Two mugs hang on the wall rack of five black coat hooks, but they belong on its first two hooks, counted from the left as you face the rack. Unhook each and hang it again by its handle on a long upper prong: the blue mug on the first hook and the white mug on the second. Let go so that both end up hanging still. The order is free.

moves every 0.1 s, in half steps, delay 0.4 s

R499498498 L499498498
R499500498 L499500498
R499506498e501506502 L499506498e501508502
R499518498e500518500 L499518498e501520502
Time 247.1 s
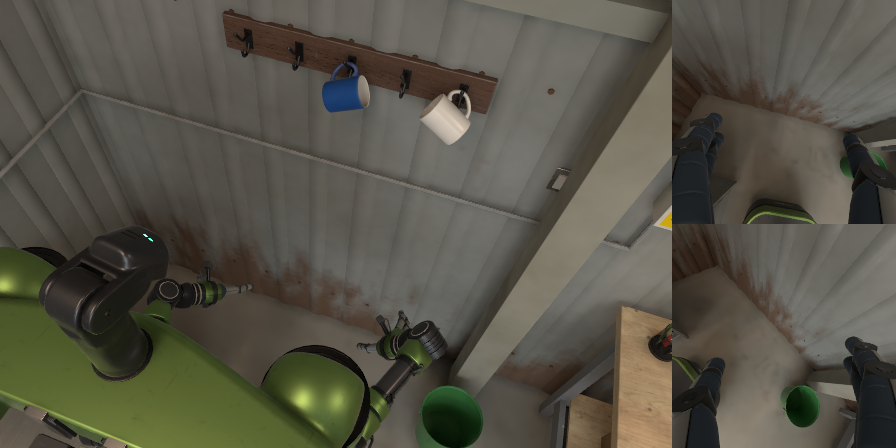C555 R548847401488577563582472550126t500425646i512574647m488574647e512787311 L433847437522574563597487480126t500575645i512426647m488426647e396787322

R499532498e500534500 L499532498e500534500
R499546498e501544502 L499546498e501546502
R499558498e501550502 L499560498e500550504
R499560498e501550502 L499562498e500552504
R500556500e501550502 L499556498e501552502
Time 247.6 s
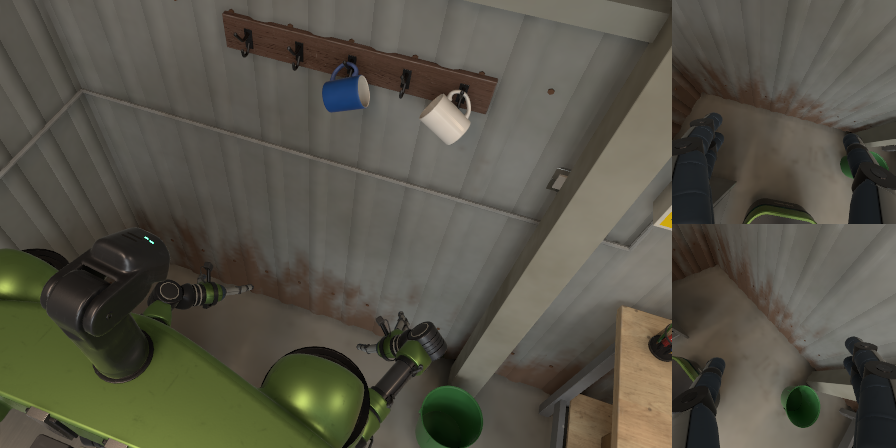C555 R548850401488577563582472550126t500425646i512574647m488574647e512789311 L433850437522574563597487480126t500575645i512426647m488426647e396790322

R500552500e501552502 L499552498e501552502
R499550498e500552500 L499550498e501552502
R499550498e500552500 L499550498e501552502
R499548498e500552500 L499550498e501552502
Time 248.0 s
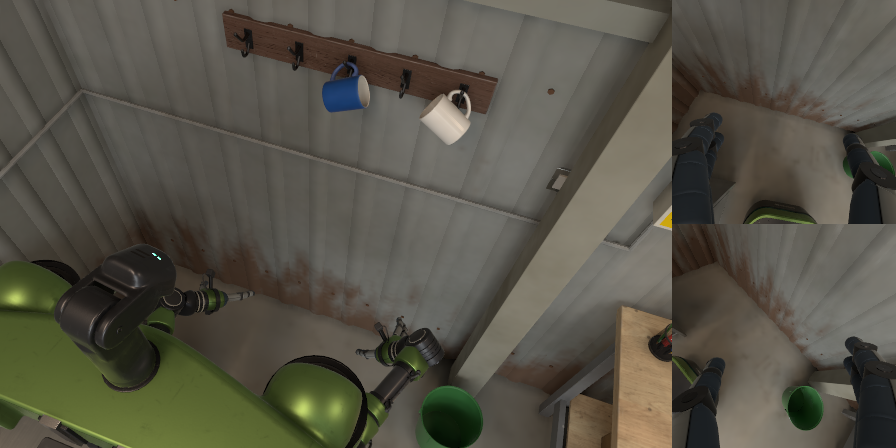C555 R548860401488577563582472550126t500425646i512574647m488574647e512798311 L433860437522574563597487481126t500575645i512426647m488426647e396799322

R499548498e500552500 L497548499e500552500
R497548499e500552500 L497550499e501552502
R497550499e500552500 L499548498e500552500
R499550498e500552500 L499550498e501552502
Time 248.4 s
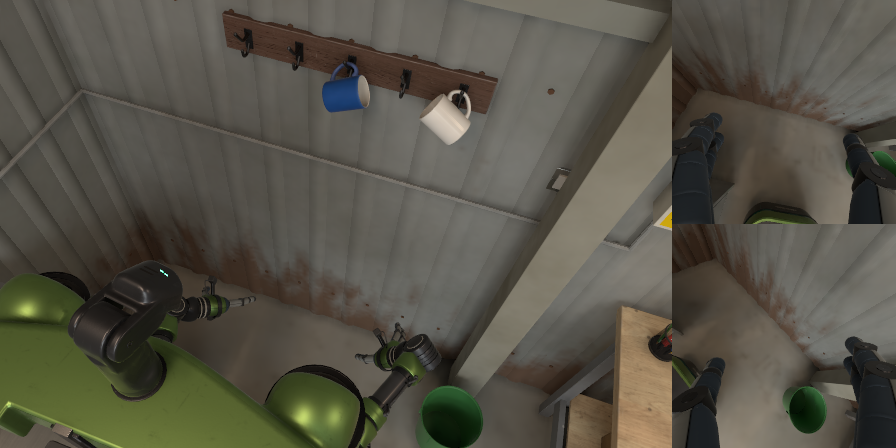C555 R548869401488577563582472550126t500425646i512574647m488574647e512807311 L433869437522574563597487480126t500575645i512426647m488426647e396808322

R499550498e500552500 L499550498e500552500
R499542498e500552500 L499544498e500552500
R499530498e499546498 L499530498e499546498
hold
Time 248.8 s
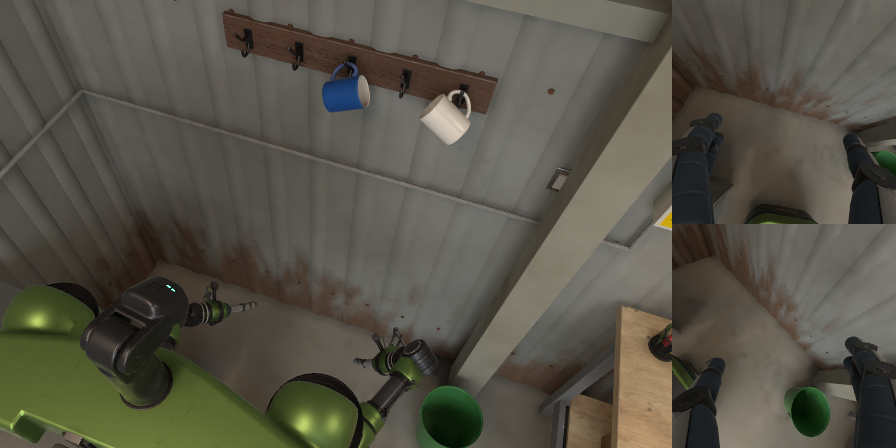C555 R548878401488577563582472550126t500425646i512574647m488574647e512816311 L433878437522574563597487480126t500575645i512426647m488426647e396817322

L499504498
hold
hold
hold
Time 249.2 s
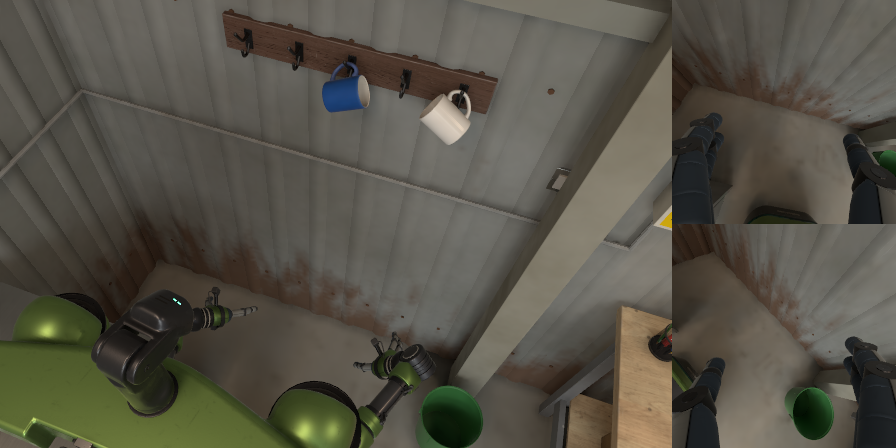C555 R548884401488577563582472550126t500425646i512574647m488574647e512824311 L433884437523574563597487480126t500575645i512426647m488426647e396825322

L501496502t500499500i500501500m500501500
L511478506506500504500t500495500i500505500m500505500
L526454508513498510500i500505500m500505500
L541428514520498515500t500495500i500505500m500505500
L554408518526496519500t500495500i500504500m500504500
